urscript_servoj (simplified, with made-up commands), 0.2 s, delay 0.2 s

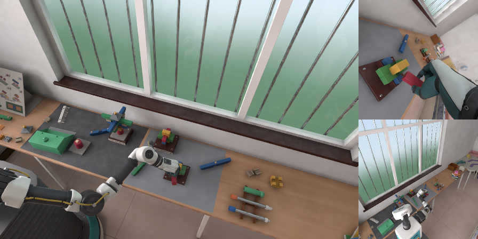R joints 20 47 69 -1 -74 53, 421 -702 115, -15 -24 -96, 39 -90 16, 9, tips 16 31 124, 15 64 125, 6 45 62, -10 43 56, -22 42 51. Torso joints 331. Base. Camera -99 -854 1228, 62 17 -77, 31 -95 4
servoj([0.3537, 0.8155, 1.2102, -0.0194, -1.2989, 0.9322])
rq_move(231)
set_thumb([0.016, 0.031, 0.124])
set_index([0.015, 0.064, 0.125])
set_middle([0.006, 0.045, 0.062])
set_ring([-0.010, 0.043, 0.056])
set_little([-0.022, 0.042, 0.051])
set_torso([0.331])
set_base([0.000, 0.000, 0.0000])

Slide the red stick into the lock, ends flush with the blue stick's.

servoj([0.4217, 0.8322, 1.1488, 0.0914, -1.3912, 1.1508])
rq_move(255)
set_thumb([0.016, 0.042, 0.121])
set_index([0.017, 0.054, 0.122])
set_middle([0.006, 0.045, 0.063])
set_base([0.000, 0.000, -0.0001])
